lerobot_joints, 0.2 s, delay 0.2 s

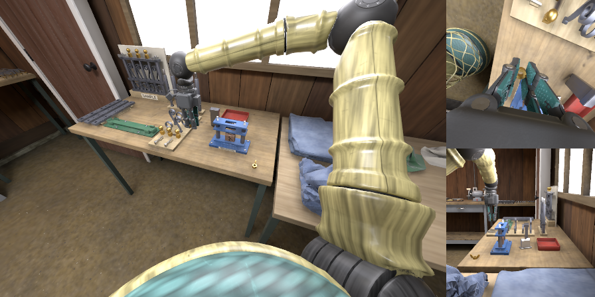R joints 132 33 55 104 -58 -75 3, 708 -109 150, -1 -1 -100, 79 -61 0, 15. Torso joints 460. Base. Head -21 42. Camera 127 -30 515, 69 -27 -67, -37 -93 0
{"j1.pos": 131.7, "j2.pos": 32.8, "j3.pos": 54.5, "j4.pos": 104.3, "j5.pos": -58.0, "j6.pos": -74.6, "j7.pos": 3.5, "grip.pos": 14, "t1.pos": 459.8, "forward.pos": 0.0, "left.pos": 0.0, "turn_left.pos": 0.0, "pan.pos": -21.5, "tilt.pos": 42.3}

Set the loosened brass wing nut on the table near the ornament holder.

{"j1.pos": 126.7, "j2.pos": 30.5, "j3.pos": 51.6, "j4.pos": 106.7, "j5.pos": -62.7, "j6.pos": -66.5, "j7.pos": 9.7, "grip.pos": 7, "t1.pos": 459.9, "forward.pos": 0.0, "left.pos": 0.0, "turn_left.pos": 0.0, "pan.pos": -21.4, "tilt.pos": 42.3}
